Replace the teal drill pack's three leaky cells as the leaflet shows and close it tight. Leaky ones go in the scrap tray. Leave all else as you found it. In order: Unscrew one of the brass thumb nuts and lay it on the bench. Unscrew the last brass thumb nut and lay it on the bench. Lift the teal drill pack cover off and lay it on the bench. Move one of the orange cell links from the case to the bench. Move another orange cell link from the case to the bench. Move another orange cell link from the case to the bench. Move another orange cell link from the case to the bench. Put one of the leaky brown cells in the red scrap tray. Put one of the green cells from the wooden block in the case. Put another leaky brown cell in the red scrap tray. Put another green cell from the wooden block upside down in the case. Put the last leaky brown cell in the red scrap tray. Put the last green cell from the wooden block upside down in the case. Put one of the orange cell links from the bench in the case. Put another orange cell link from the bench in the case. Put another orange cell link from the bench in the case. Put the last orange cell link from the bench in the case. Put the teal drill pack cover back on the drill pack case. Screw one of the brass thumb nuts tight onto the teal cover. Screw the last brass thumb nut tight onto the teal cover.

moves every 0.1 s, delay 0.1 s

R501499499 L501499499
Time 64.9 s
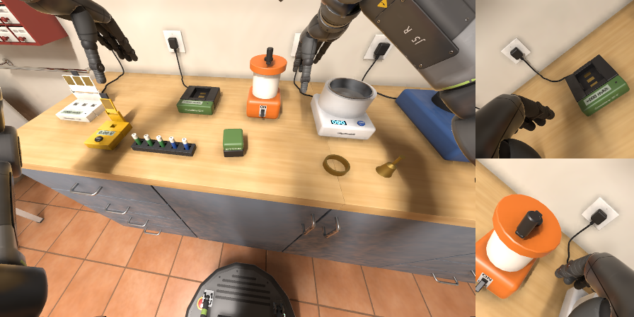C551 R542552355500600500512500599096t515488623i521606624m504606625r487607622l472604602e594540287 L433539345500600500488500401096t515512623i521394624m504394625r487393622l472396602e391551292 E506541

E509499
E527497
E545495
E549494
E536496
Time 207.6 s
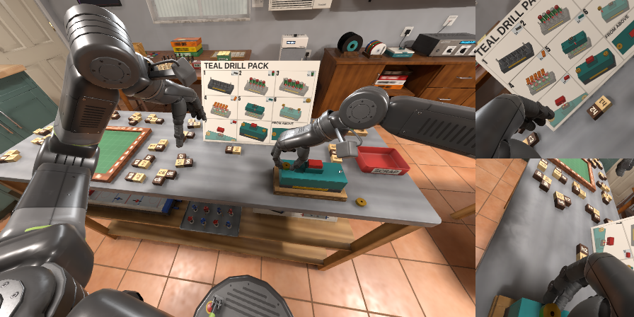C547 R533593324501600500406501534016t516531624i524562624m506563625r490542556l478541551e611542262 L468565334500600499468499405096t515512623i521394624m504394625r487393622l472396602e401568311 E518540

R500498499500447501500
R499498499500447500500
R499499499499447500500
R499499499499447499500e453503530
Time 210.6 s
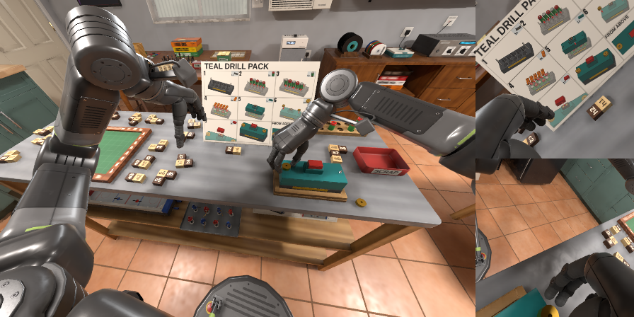C547 R532593324501600500401501487033t515523625i524570625m507570625r490540563l478540557e605550269 L468566334500600499468499405096t515512623i521394624m504394625r487393622l472396602e401568311 E518540

R500498498501556501500r500500502l501500501e524467471
R500498499500549501500r500500502l501500501
R500499499501545501500r500500502e503462485
R501499499501544501500l500499501
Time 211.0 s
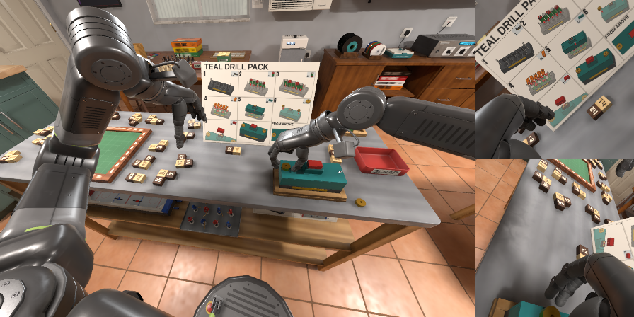C547 R532593324500600500416501554033t515523625i524570625m507570625r490540565l479540558e611538261 L468566335500600499468499405096t515512623i521394624m504394625r487393622l472396602e401568311 E518540

R501499498501543500500
R500499498500544500500e491489505
R500499499500548500500e490508515
R500499500500553501500
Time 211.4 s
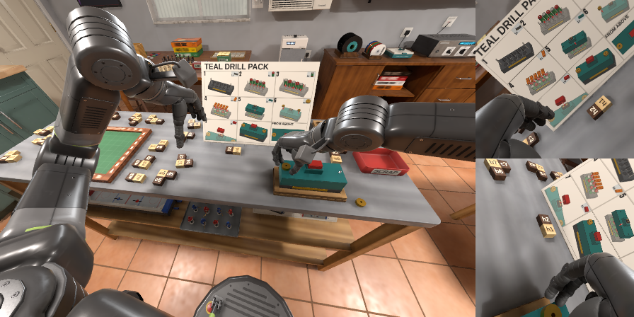C547 R533593324501600500451500587033t515523625i524570625m507570625r490540566l478539559e609529260 L468566335500600499468499405096t515512623i521394624m504394625r487393622l472396602e401568311 E518540

R500499500500557501500
R500498500500560500500
R500498499500562499500t501501499e450486530
R500499499500563499500
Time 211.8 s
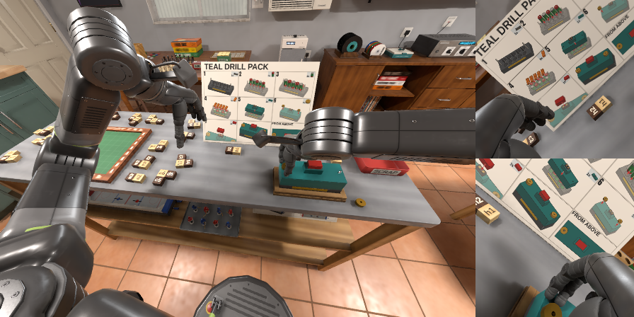C547 R532593324499600500520500598033t515523625i524570625m507570625r490540566l478539559e600530268 L468566335500600499468499405096t515512623i521394624m504394625r487393622l472396602e401568311 E518540

R500499498500563499500e445490525
R501500498499562499500e447494521
R501499498499562499500e449493516
R500499498499562500500e455500514
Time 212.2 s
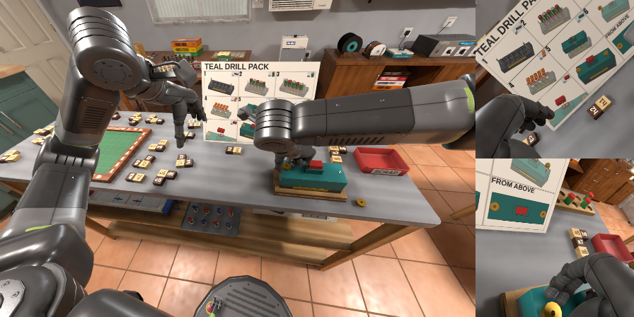C547 R533593324500600501589500545032t515524624i524570625m507570625r490540566l478539559e577526279 L468566334500600499468499405096t515512623i521394624m504394625r487393622l472396602e401568311 E518540

R500498498500562500500e469520517
R501499498500560500500
R501500498499549500500e482517510
R500499498499536500500e478489499
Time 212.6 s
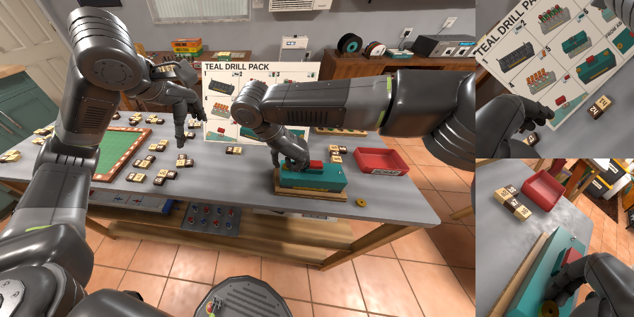C547 R533593324500600501595500468032t515524624i524570625m507570625r490540566l478539559e567532284 L469566334500600499468499405096t515512623i521394624m504394625r487393622l472396602e402568311 E518540

R500498498500522500500e479478495
hold
R501499499
hold
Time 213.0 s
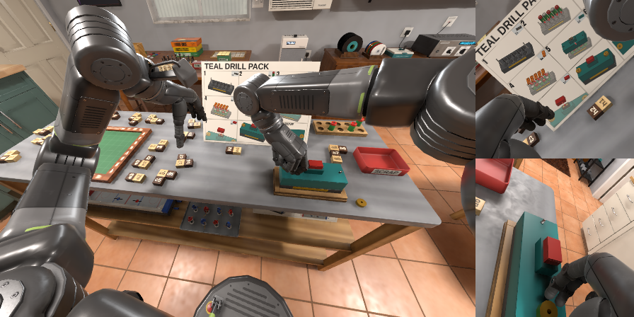C547 R533593323500600500583500444032t515524624i524570625m507570625r490540566l478539559e562526283 L469565334500600500468500405096t515512623i521394624m504394625r487393622l472396602e402568311 E518540

hold
hold
hold
hold
R501499498
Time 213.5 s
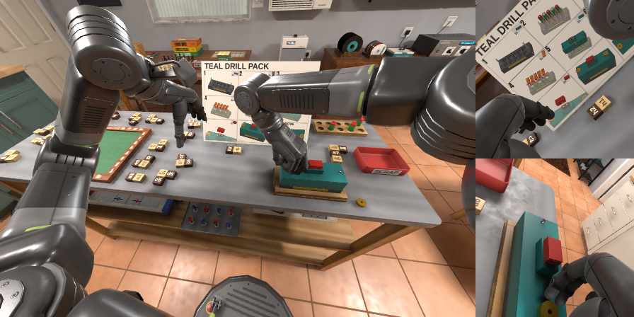C547 R533593323500600500583500445032t515524624i524570625m507570625r490540566l478539559e562526283 L469565334500600499468499405096t515512623i521394624m504394625r487393622l472396602e402568311 E518540

hold
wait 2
Rt500502500i500496500m500496500
R501498499500499500500t500503500i500495500m500495500
R501498499500498500500m500495500e503506502
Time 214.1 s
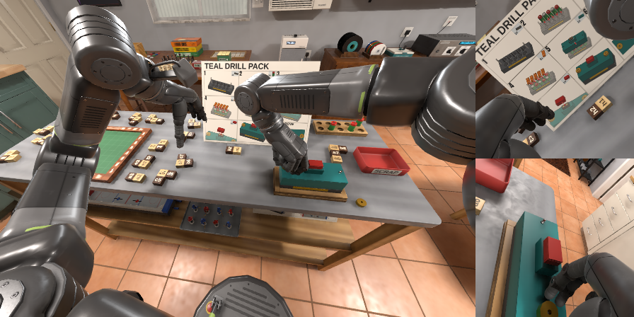C547 R533593323500600500583500445031t515524624i524570625m507569625r490540566l478539559e562526283 L469566334500600499468499405096t515512623i521394624m504394625r487393622l472396602e402568311 E518540

R501499499t499503501i500495500m500495500e505508502
R501500499500498500500t499503501i500495500m500495500e504509503
R502499500500497500500t500504500i499500500m500495500e504506501
R501499500500491500500t500506500i500501500m500500499e506508502
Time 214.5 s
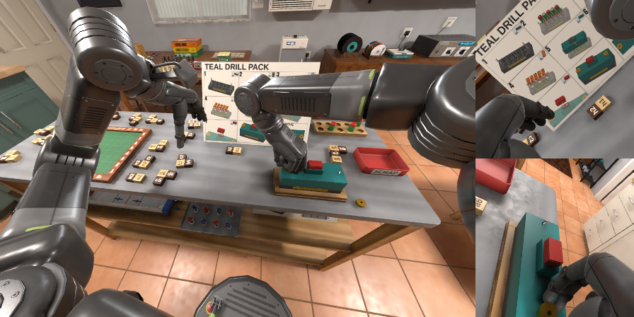C547 R533593324500600500585500447021t515528625i524564626m507563626r490540566l478539559e564529284 L469566335500600499468499405096t515512623i521394624m504394625r487393622l472396602e401568311 E518540

R501500500500483500500t500504499i500497499m500498499e510508502
R501499499500469500500t501510497i500493498m500494497r500500498l501500498e515507500 Le500501500
R501499499501457500500t501515495i499490498m499490497r500500497e516494495
R500498499501450501500t501517494m499490496l501501497e513473487
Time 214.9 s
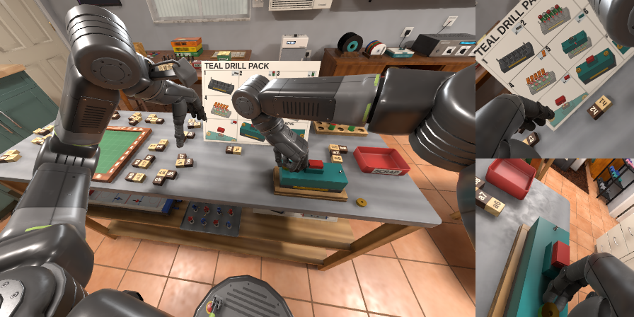C547 R533593324500600500594500466018t515530625i524563625m507563625r490540566l479539559e567531284 L469565334500600499468499405096t515512623i521394624m504394625r487393622l472396602e402568311 E518540

R501499499501448500500i498492498r500500497e516466482
R501499499500447500500r500500497l501500498
R501499499500447500500t501516495i498491497r500500497l500500498
R500498500500448500500m500492497r500500497l500500498
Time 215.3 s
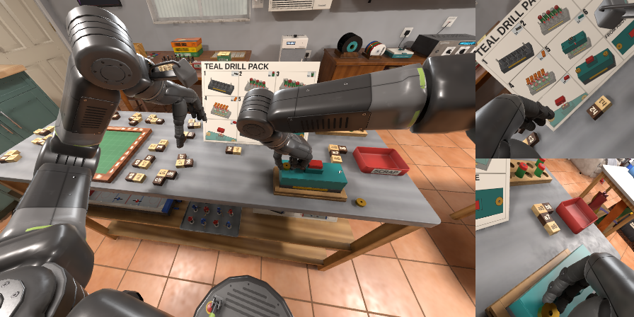C547 R533593324500600500595500531016t515531624i524563626m506561625r490540562l479540556e574522279 L468566334500600499468499405096t515512623i521394624m504394625r487393622l472396602e402568311 E518540

R500498499500448500500
R500499499500448500500r500501497l500501498
R500499499500448500500
R499499499500447500500e544512477
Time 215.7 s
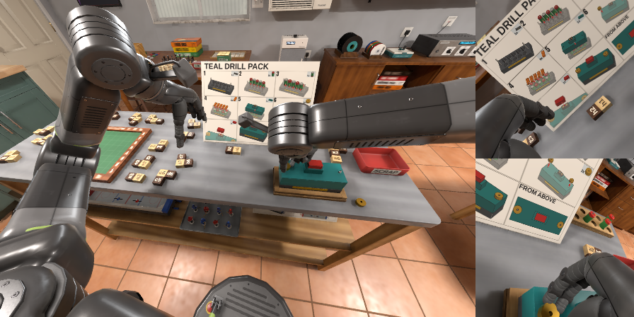C547 R533593324500600500547500588016t515530624i523562625m506561625r490540558l479540553e593523270 L468566335500600499468499405096t515512623i521394624m504394625r487393622l472396602e401568311 E518540

R499499499500447501500r500501498l500501498
R499499499500446501500
R499499499500448501500e532519480
R499499499500450500500t500517495r499502499
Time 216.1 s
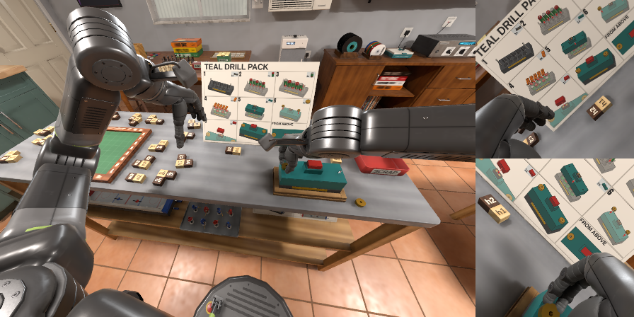C547 R533593324500600500489500599016t515530624i523562625m506561625r490541556l478541551e604528263 L468566335500600499468499405096t515512623i521394624m504394625r487393622l472396602e401568311 E518540

R499498498501453500500
R499499498501455501500e511523498
R499499498500457501500
R499499499500456500500e499525510
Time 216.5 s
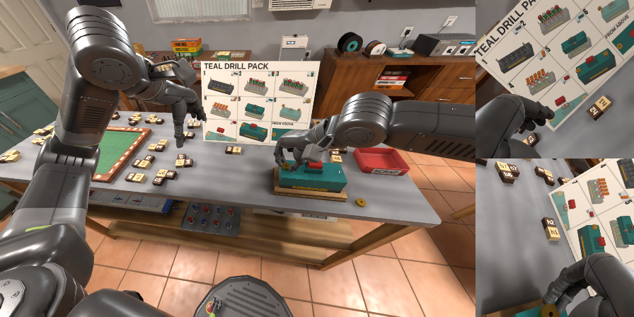C547 R533593324500600500428500570017t514530624i523562625m506561625r490543556l478542551e612537259 L468565334500600499468499405096t515512623i521394624m504394625r487393622l472396602e401568311 E518540

R499499498500453500500
R499499498500449500500
R500499498500448500500
R500499498500446500500e469518530
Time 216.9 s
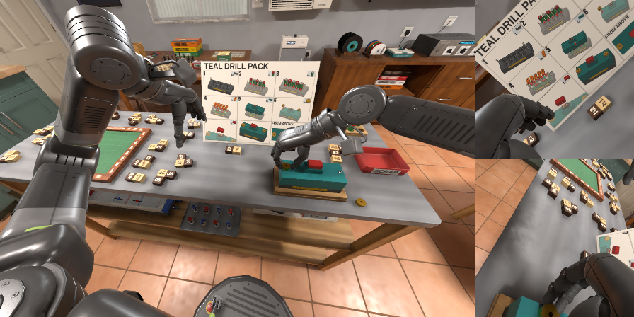C547 R533593324500600500403500525016t514530624i523562625m506561625r490543556l478542551e610545264 L468565334500600500468499405096t515512623i521394624m504394625r487393622l472396602e401568311 E518540

R499499498500446500500
R499499498500446499500
R500499498500447499500e454502529
R500499498500449499500
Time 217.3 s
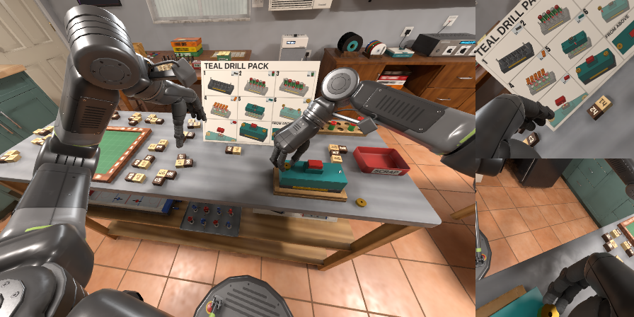C547 R533593324499600500409499458016t514530624i523562625m506560625r490543556l478542551e598551275 L468565334500600499468499405096t515512623i521394624m504394625r487393622l472396602e401568311 E518540

R500499498500457499500
R500499498500468499500
R501499498500482499500m500495498
R501499498500492499500
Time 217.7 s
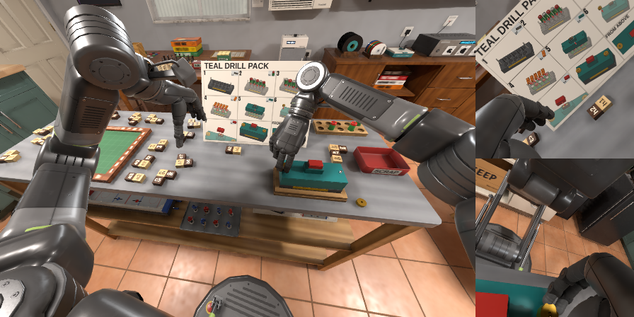C547 R533593324499600500449499414016t515530624i523562625m506560625r490543556l478542551e583551283 L468565334500600499468499405096t515512623i521394624m504394625r487393622l472396602e401568311 E518540

hold
hold
Rt500513496i499495498m500496498
R501499498500502498500t500504499i500498499m500499499
Rt500499500i500501500m500501500
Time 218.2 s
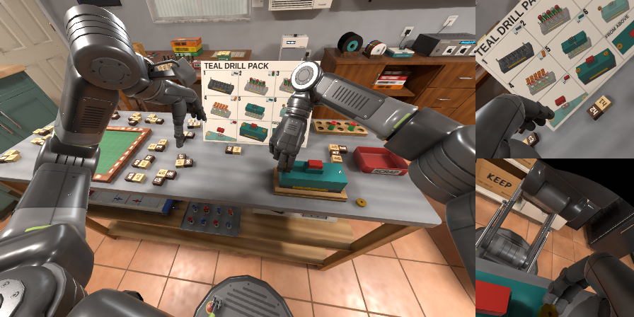C547 R533593324499600500452499412016t515530624i523562625m506560625r490543556l478542551e582551283 L468565334500600499468499405096t515512623i521394624m504394625r487393622l472396602e401568311 E518540

R501499498501503499500t500499500i500501500m500501500
R501499499t500499500i500502500m500502500
R501499499500504500500t500499500i500503500m500503500e502496498
R501499499500510499500t500495499i500506500m500508500r500499502l500499501
